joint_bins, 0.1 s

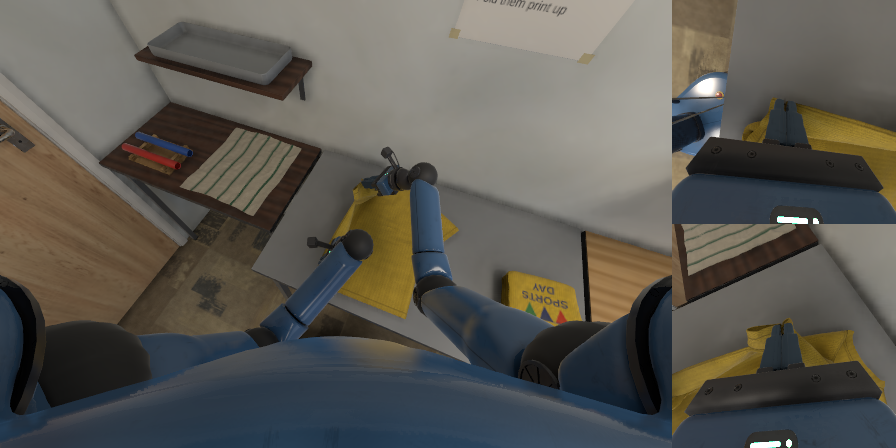R joints 2 20 82 38 -74 124, 659 -106 126, 45 58 -68, 79 -62 0, 4. L joints -43 6 98 -25 -111 -76, 401 37 55, 16 40 -90, 93 -37 0, 4. Torso joints 672. Base. Head 0 60. Camera 97 0 821, 50 0 -87, 0 -100 0

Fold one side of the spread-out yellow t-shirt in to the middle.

124 132 123 126 128 127 0 130 127 130 130 129 126 15 128 128 128 128 128 128
